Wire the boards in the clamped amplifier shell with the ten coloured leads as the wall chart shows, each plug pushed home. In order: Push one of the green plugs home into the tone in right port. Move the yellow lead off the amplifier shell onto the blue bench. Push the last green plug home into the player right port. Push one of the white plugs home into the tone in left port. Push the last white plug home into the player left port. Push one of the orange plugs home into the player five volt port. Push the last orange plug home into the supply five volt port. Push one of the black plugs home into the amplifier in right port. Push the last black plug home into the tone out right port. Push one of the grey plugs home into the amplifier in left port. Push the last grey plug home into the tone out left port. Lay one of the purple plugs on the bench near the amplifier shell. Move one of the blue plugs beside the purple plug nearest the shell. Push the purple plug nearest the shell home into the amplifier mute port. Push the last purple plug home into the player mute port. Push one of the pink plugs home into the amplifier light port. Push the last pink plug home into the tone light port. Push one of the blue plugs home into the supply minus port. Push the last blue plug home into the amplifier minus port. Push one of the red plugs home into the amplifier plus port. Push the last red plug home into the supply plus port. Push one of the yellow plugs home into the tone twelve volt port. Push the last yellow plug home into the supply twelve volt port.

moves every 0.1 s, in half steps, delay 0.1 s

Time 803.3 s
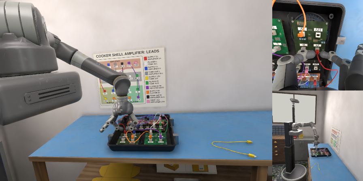C511 R474593448497600501401497512013t500481658i530624657m500517660r470625657e395469433

hold
hold
Rt500505500m500496500
Rm500495500
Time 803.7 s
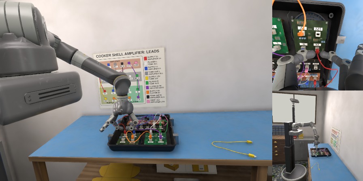C511 R474592449497600500401497512013t500481658i530624657m500517660r470625657e395468433

Rt500505500
Rt500504500m500495500
Rt500504500m500495500
Rm500495500
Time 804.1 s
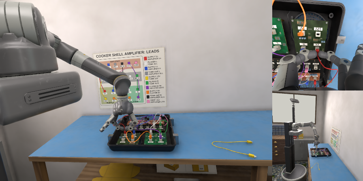C511 R474592449497600500401497512002t500486658i530624657m500512660r470625657e395468433

Rt500504500m500495500
R500504500t500504500m500495500
R500508500t500505500m500495500
R500508500t500503498m500495497r500499501
